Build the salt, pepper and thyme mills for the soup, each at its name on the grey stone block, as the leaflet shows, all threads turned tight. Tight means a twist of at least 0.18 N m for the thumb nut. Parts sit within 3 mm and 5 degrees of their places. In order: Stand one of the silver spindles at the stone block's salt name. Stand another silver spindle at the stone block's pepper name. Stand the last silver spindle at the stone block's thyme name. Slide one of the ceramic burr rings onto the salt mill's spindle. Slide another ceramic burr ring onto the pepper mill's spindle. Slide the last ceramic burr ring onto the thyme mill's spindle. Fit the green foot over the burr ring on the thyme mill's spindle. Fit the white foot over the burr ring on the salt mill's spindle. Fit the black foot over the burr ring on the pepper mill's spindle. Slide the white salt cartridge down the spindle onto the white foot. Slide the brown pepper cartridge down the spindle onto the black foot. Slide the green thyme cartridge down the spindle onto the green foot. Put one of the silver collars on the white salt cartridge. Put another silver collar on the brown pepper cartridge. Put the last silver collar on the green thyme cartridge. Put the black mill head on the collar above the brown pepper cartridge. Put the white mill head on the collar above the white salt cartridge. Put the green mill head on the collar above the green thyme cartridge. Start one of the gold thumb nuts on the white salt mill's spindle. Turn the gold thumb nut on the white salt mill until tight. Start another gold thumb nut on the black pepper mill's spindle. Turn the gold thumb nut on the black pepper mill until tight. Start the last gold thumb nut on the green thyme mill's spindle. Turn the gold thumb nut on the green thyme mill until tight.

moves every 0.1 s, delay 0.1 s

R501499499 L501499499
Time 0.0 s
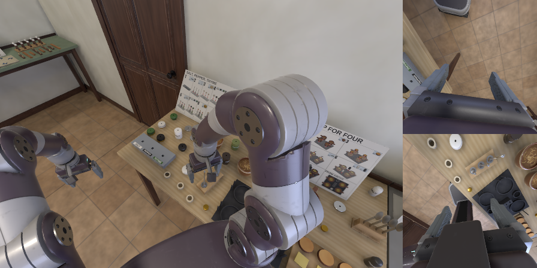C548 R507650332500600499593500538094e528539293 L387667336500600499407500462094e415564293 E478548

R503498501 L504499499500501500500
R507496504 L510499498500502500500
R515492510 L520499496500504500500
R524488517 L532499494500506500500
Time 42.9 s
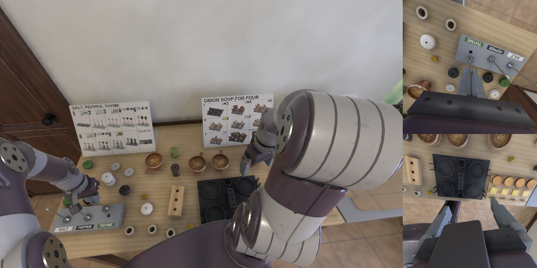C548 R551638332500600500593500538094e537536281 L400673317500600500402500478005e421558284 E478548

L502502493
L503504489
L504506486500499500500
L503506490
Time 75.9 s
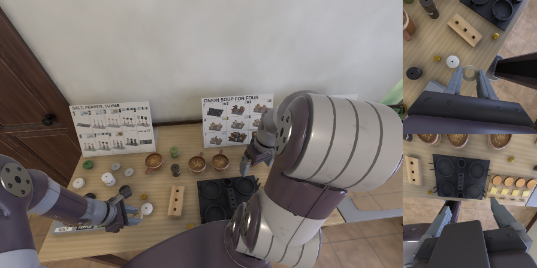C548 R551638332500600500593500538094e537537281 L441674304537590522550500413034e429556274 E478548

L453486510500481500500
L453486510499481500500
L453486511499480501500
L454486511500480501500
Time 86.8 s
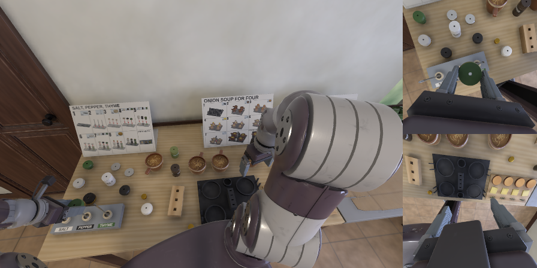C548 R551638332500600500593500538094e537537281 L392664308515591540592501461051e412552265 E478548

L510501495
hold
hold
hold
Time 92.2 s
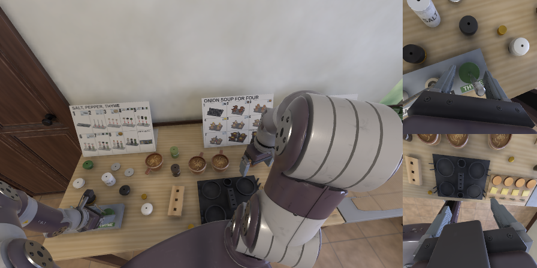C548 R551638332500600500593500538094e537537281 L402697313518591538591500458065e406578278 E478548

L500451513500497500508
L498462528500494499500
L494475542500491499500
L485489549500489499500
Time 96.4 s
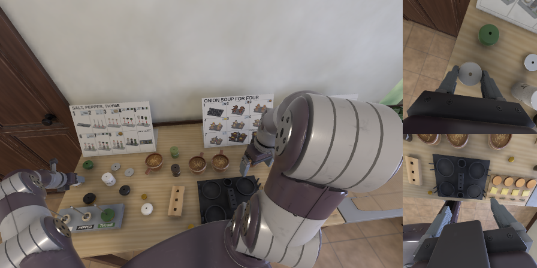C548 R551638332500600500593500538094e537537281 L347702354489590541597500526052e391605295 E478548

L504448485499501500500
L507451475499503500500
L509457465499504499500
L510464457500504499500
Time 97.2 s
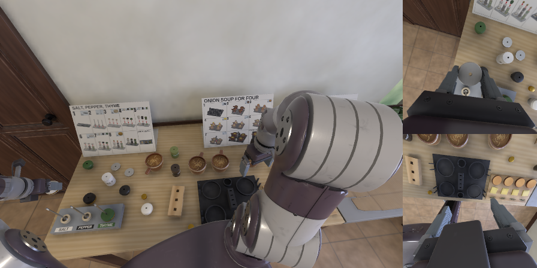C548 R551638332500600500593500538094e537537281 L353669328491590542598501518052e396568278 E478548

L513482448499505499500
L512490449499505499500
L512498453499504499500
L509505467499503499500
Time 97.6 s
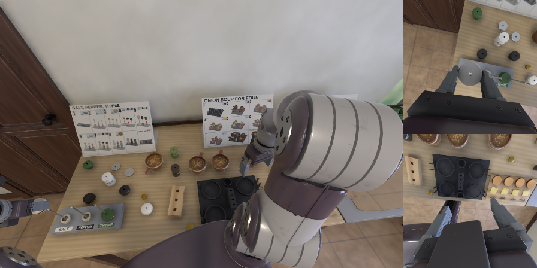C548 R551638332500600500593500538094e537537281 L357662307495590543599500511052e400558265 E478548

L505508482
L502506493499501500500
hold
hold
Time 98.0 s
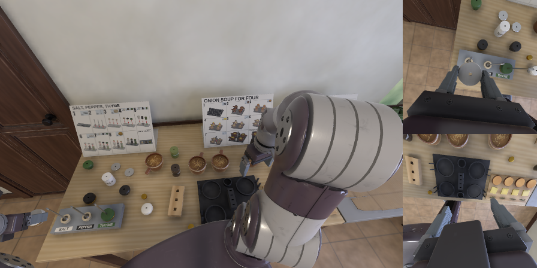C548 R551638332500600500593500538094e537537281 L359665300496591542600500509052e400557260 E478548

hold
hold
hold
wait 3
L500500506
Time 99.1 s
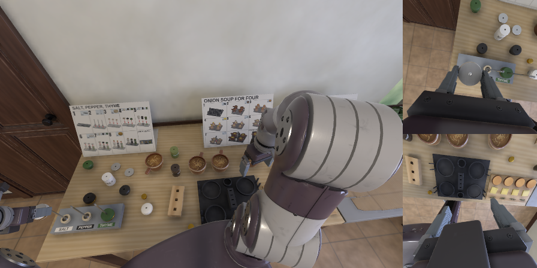C548 R551638332500600500593500538094e537537281 L358667307496591542600500509052e399559264 E478548

L500512506
L501510500
L501506498
L501504499
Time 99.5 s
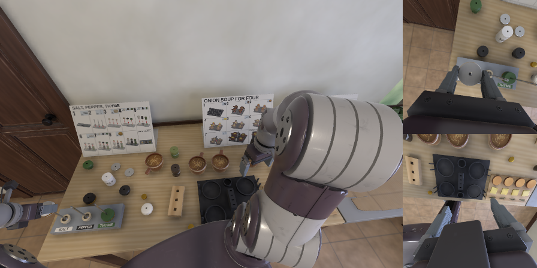C548 R551638332500600500593500538094e537537281 L358672310496591542600500509052e396563267 E478548

L501503499
hold
hold
L501499500
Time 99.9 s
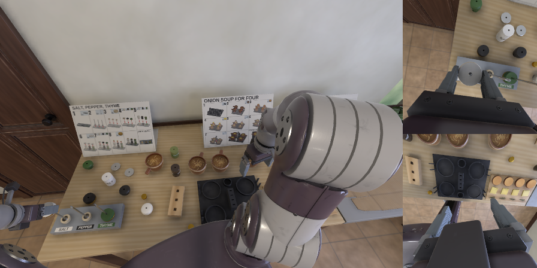C548 R551638332500600500593500538094e537537281 L358673310496591542600500509052e396565267 E478548

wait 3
L500505499
L500514499
L501525499
L501534499
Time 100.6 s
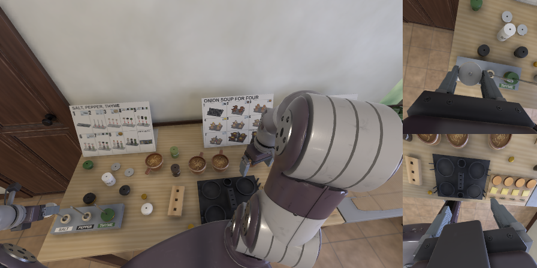C548 R551638332500600500593500538094e537537281 L358676310496591542600500509052e394567268 E478548

L501539499
L501539499
L501532499
L501524499
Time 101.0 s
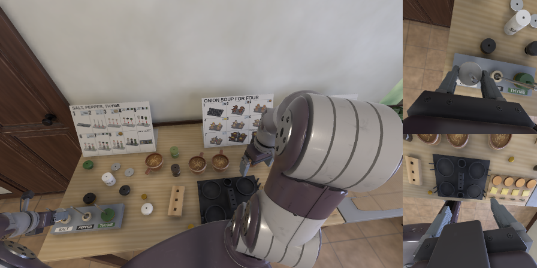C548 R551638332500600500593500538094e537537281 L358692310497591542600500509052e389579271 E478548

L501517499
L501513499
L501509499
L501508499
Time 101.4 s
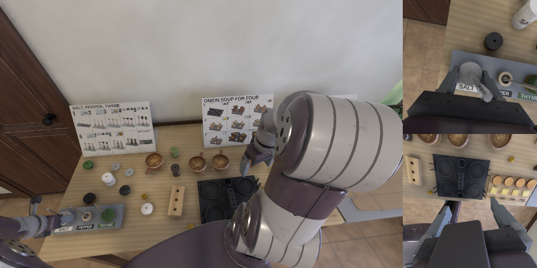C548 R551638332500600500593500538094e537537281 L358701310496591542600500509052e387587272 E478548

hold
L501501499
hold
hold
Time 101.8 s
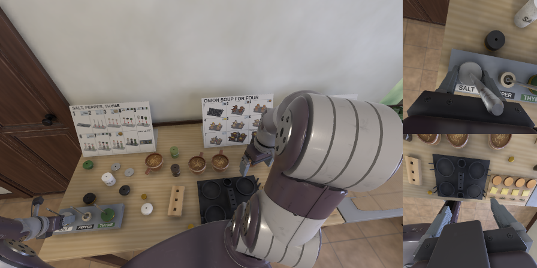C548 R551638332500600500593500538094e537537281 L358703310496590543600500509052e386588272 E478548

L500499500500500500500
hold
hold
hold
L501499499500500500513
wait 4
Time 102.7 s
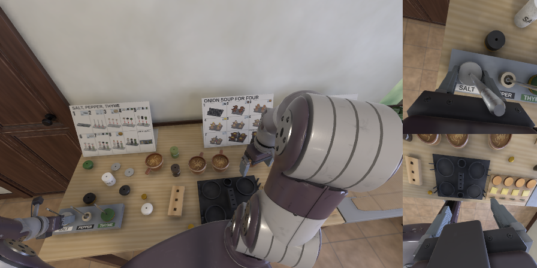C548 R551638332500600500593500538094e537537281 L358703310496590542600500509052e387588272 E478548

hold
hold
hold
L501494500
L502487499
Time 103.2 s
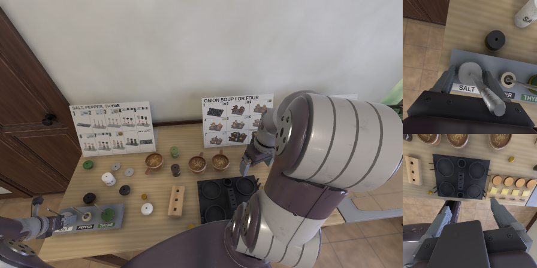C548 R551638332500600500593500538094e537537281 L358703310496590542600500509065e387588272 E478548

L502474498500501500500
L503463495500502500500
L508462484500507500500
L513468473500513500500
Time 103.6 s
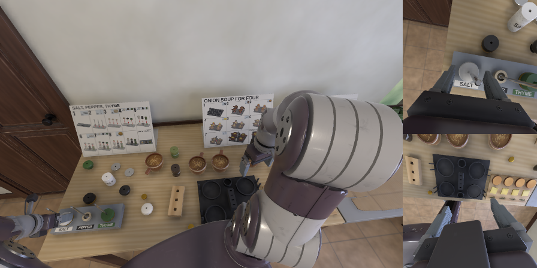C548 R551638332500600500593500538094e537537281 L358693309496590543600500508065e389580270 E478548

L517480465500517500500
L519492462499519499500
L519498461499519499500
L519499461499519499500
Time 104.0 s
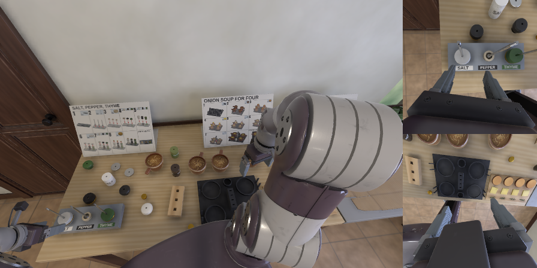C548 R551638333500600500593500538094e537537281 L364684296505590542599501486065e391571261 E478548

L519499460499519499500
L519499460499519500500
L520499460500519500500
L520499460499519499500
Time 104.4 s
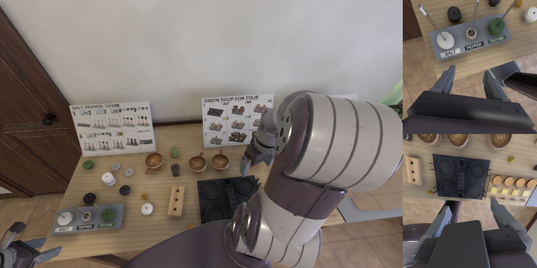C548 R551638332500600500593500538094e537537281 L372683280516591539591501460065e391569251 E478548

L519499459499519499500
L518499459499519500500
L519499460499519500500
L519498460499519500500
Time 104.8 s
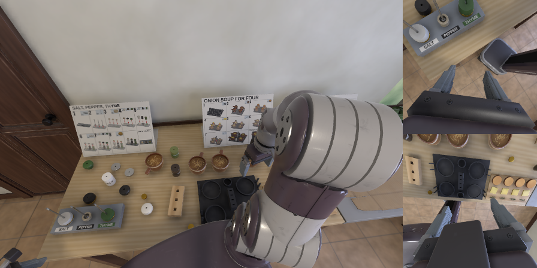C548 R551638333500600500593500538094e537537281 L379683263526590534577501436065e391567242 E478548

L519498460499519499500
L519499459499519499500
L518499459498519500500
L518498460498519500500
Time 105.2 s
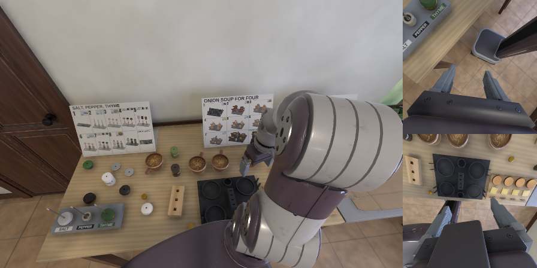C548 R551638333500600500593500538094e537537281 L387682246534590526557501418065e392566234 E478548

L518498460499519500500
L518499459499520499500
L518499459498520499500
L518498460498519500500
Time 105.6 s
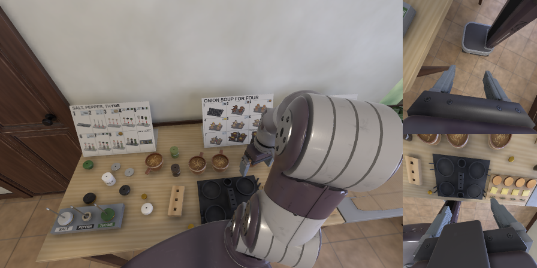C548 R551638333500600500593500538094e537537282 L394682229539591515533502406065e395565227 E478548

L516498463499517500500
L514498467499516500500
L511499476499512499500
L507499485498508499500
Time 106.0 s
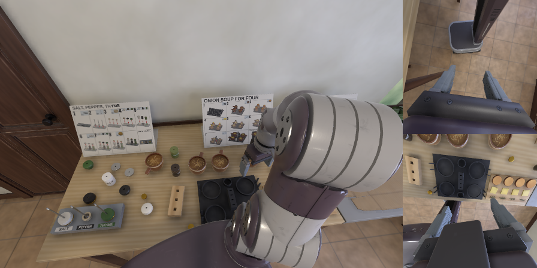C548 R551638333500600500593500538094e537537282 L400681213541591505509502400065e399565220 E478548

L503499493
hold
L501500500500500500500
hold
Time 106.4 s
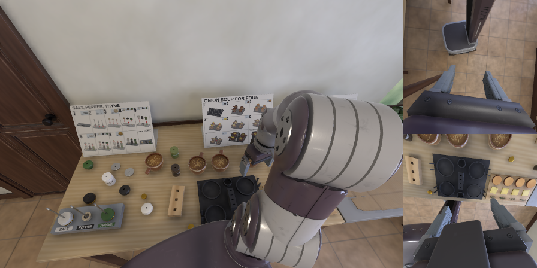C548 R551638333500600500593500538094e537537282 L402681209542591501502500400065e399564219 E478548

hold
hold
hold
L501499502
hold
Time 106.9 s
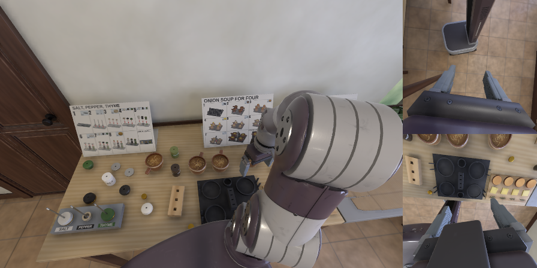C548 R551638333500600500593500538094e537537282 L402681209542591501502500400065e399565219 E478548

hold
hold
B501499497
B503497490
B507493478
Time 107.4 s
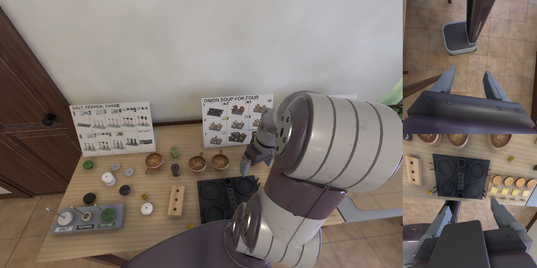C548 R551638333500600500593500538094e537537282 L402681210542591501502500400065e399564219 E478548

B510489466
B513486455
B516483446
B519480438
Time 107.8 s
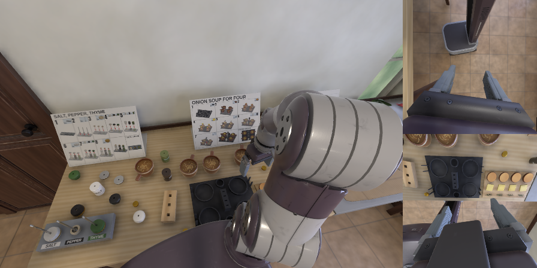C548 R552638333500600500593500538094e537537283 L402681210542591501502501400065e400564220 E478548

B521478430
B522476425
B523475421
L501499501 B523474420
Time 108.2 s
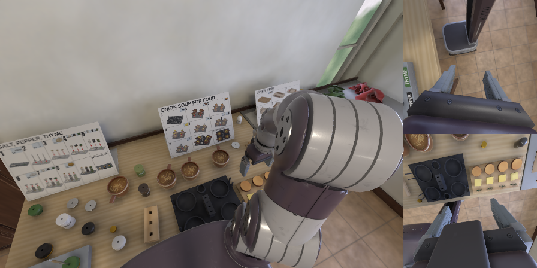C548 R552638333500600500593500538094e537537282 L402681210542591501502500400065e400564219 E478548

B523474420
B522474422
B521476426
B520478431
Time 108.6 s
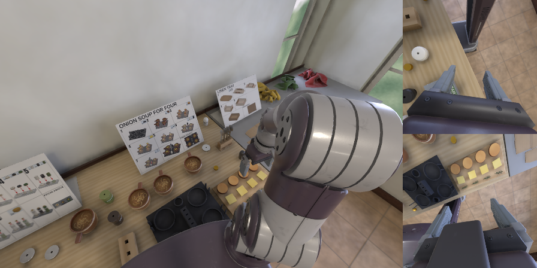C548 R551638332500600500593500538094e537537281 L402681209542591501502500400065e399564219 E478548

B518481439
B516483447
B513487457
B510490468
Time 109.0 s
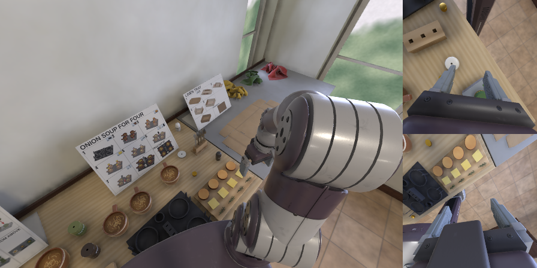C548 R551638332500600500593500538094e537537281 L402681209542591501502500400065e399564218 E478548

B506494480
hold
hold
hold
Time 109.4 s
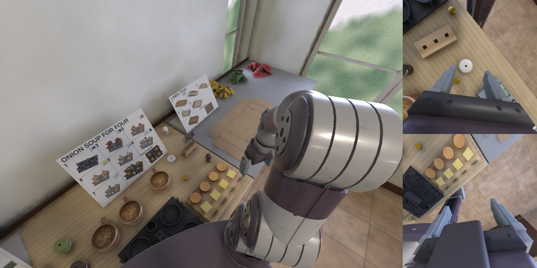C548 R551638332500600500593500538094e536537281 L402681209542591501502500400065e399564218 E478548

hold
hold
hold
E507501
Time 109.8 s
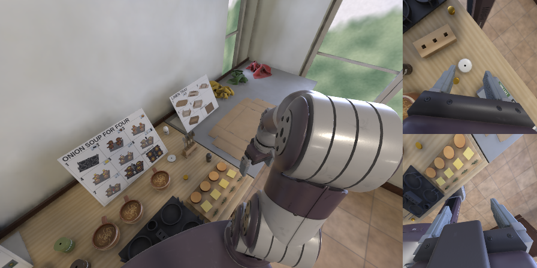C548 R551638333500600500593500538094e537537282 L402681210542591501502500400065e399564219 E478548

E526504
E555509
E588514
E618519
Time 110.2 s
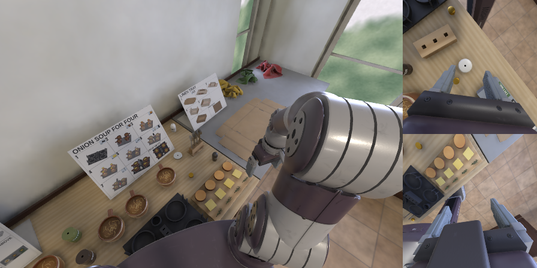C549 R560638328500600500596500529094e541536279 L400681219542591497493500400065e398564229 E483549

E641522
E654524
E657524
E648523
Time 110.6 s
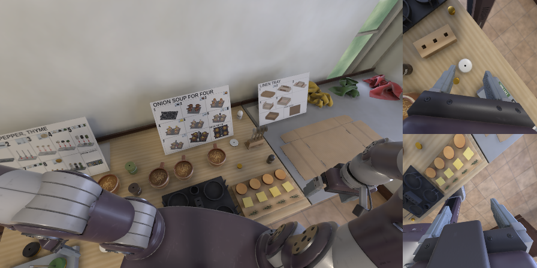C554 R601636286500600500597500475094e560535253 L408680276535591476442500419065e412563285 E514554

E630520
E603516
E570511
hold
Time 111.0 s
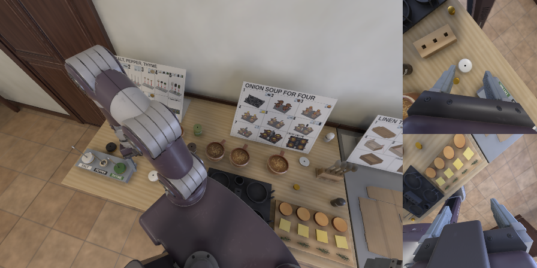C559 R614635224500600500567500426094e561533220 L447678323515591461407500464065e455561328 E547559

hold
hold
hold
hold
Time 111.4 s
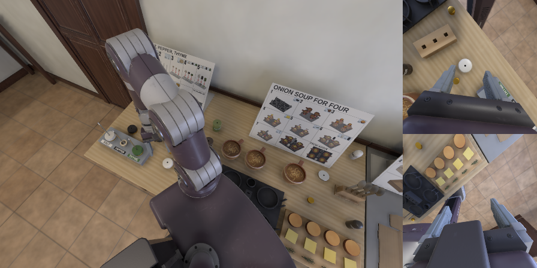C560 R612634210500600500557500418094e559533213 L459678329510591459403500477065e468561334 E555560

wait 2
L497500503501502501500
L492500508503504501500
L486501515506507502500
L479501521509510502506
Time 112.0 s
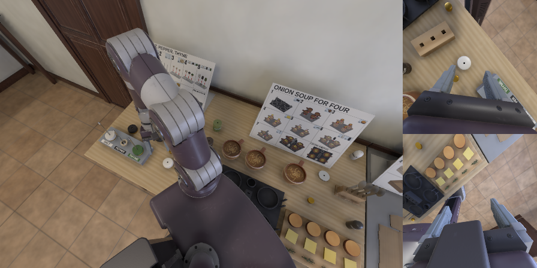C560 R612634210500600500557500418094e559533213 L457678332508592461402500481065e468561334 E555560

L474501526511513502500
L471502529512515501500
L470502531511516501500
L470502531509516501500
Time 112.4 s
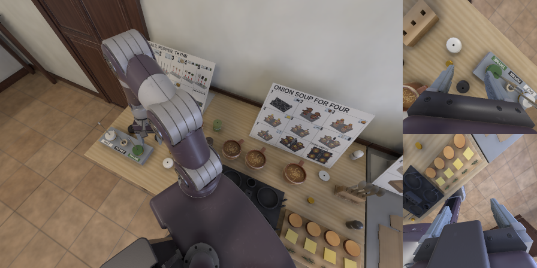C560 R612634210500600500557500418094e559533213 L446679343500597475400501500071e466561334 E555560

L469501532507517500500
L470501531506517500503
L470501530504516500500
L470501529501516501500
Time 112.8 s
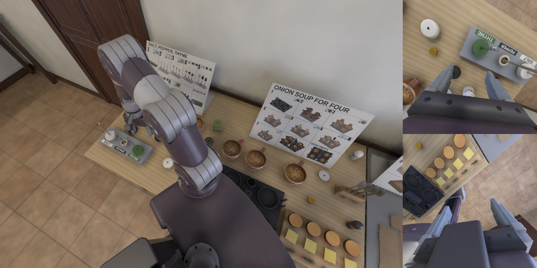C560 R612634210500600500557500418094e559533213 L433680357497599485403500524074e461565336 E555560

L470502529499516501500
L471503528497516502500
L473506525495516504500
L475509522493517505500
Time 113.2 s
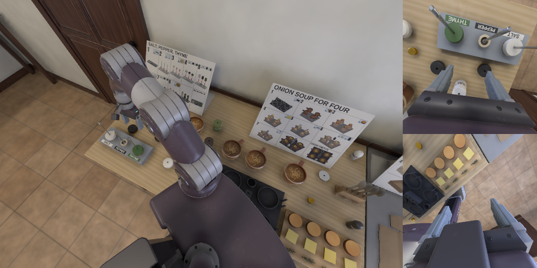C560 R612634210500600500557500418094e559533213 L420682369492598483411501546074e456574341 E555560

L479514518492516506500
L483518514492515508500
L488521509492514508500
L493522505493513508500
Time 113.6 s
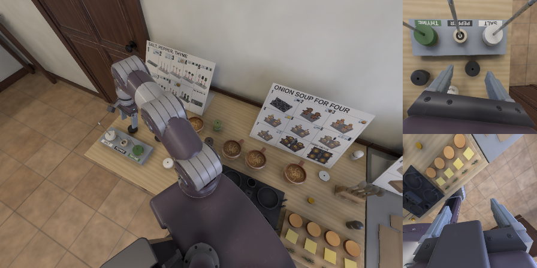C560 R612634210500600500557500418094e559533213 L411688376479594475424501565074e455587349 E555560

L497518501495509506500
L500512500497506505500
L500505499
hold
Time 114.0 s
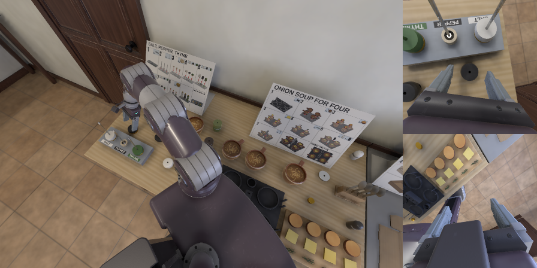C560 R612634210500600500557500418094e559533213 L410695377469591471433500574074e457595352 E555560

hold
hold
L500505500
L500511500
L500519500
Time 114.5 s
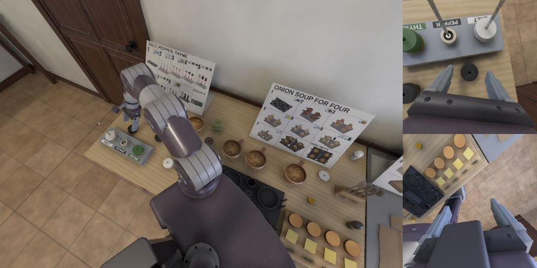C560 R612634210500600500557500418094e559533213 L409696377468591472433500574074e457597353 E555560

L500524500
L500522499
L500514499
L501506500
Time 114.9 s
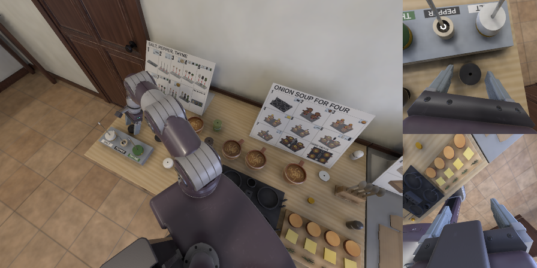C560 R612634210500600500557500418094e559533213 L409705377469591471432500574074e456605354 E555560

hold
L501499499
L500499499500500500465
hold
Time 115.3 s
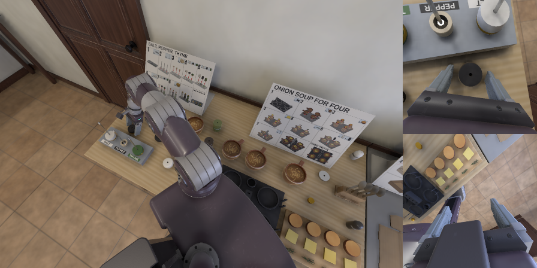C560 R612634210500600500557500418094e559533213 L409707377469591472433500574074e456606354 E555560

hold
hold
hold
hold
L501493499
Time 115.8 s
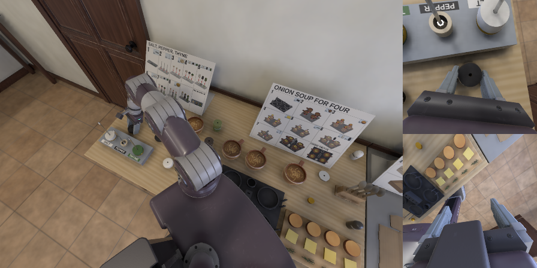C560 R612634210500600500557500418094e559533213 L409707377469591471432500574051e456607354 E555560

L501485499
L501472499
L501460499500501500500
L502451497
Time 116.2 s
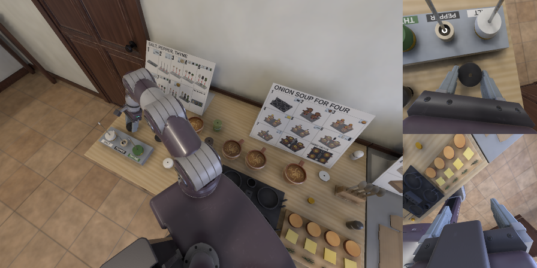C560 R612634210500600500557500418094e559533213 L409699377468591472433499574051e456601353 E555560

L503447493499503500500
L504447487499506499500
L505449482499509499500
L507452475499511500500
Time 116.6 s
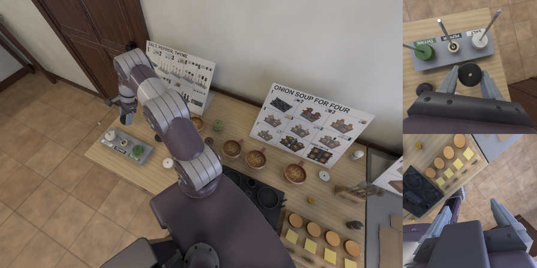C560 R612634210500600500557500418094e559533213 L410678373467591475438499579051e459582348 E555560

L509456470500513500500
L510466467499514500500
L510477467499514500500
L508490474499510500500
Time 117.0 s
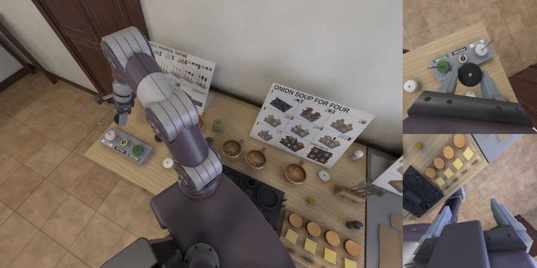C560 R612634210500600500557500418094e559533213 L413662361461590482455499589051e465562337 E555560

L506499483499506499500
L503502492
hold
hold
